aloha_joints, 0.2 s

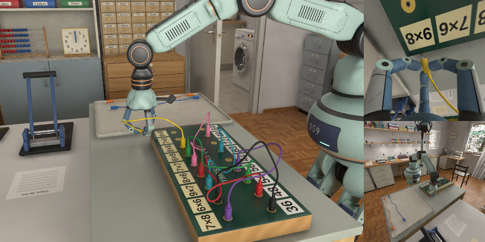R joints 9 61 54 1 58 -54, 654 -107 45, 1 -1 -100, 71 70 0, 14, tips 0 -15 132, 14 9 132, -12 7 130. Torso joints 303. Base. Camera 768 777 436, -24 -90 -37, -96 26 0
[0.155, 1.063, 0.951, 0.009, 1.012, -0.940, 0.10, 0.000, -0.015, 0.132, 0.014, 0.009, 0.132, -0.012, 0.007, 0.130, 0.303, 0.000, 0.000, 0.000]

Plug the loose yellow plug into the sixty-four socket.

[0.157, 1.039, 0.996, 0.009, 0.998, -0.941, 0.00, 0.000, -0.014, 0.130, 0.008, 0.004, 0.128, -0.007, 0.004, 0.128, 0.302, 0.000, 0.000, 0.000]
